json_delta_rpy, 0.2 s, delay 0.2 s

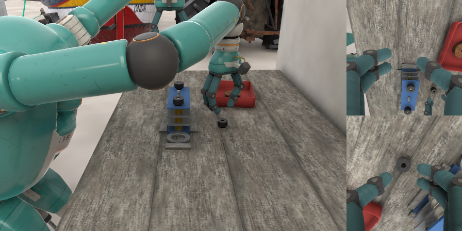R 567 -14 64, -1 0 -100, -83 -56 1, 36, tips 0 -27 145, 12 26 147, -12 26 147. L 418 223 190, 0 0 -100, 100 2 0, 36, tips 0 27 145, 12 -26 146, -12 -26 146. Base. Camera 476 -784 385, -5 91 -42, 100 4 -2

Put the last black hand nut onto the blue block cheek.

{"right": {"position": {"x": 0.4, "y": 0.2, "z": -3.2}}}
